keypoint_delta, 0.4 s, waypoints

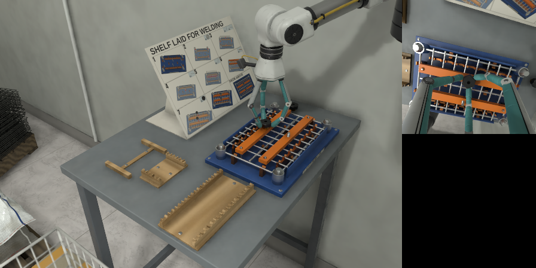R 172 565 925, 0 100 0, 83 0 56, 30, tips 0 -22 199, 18 10 199, -19 10 200. Base. Camera 640, -2 55 84, 100 3 0

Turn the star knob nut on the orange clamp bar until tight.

R500500501508500481493501516t500497500i503501500m497503500 B500500500
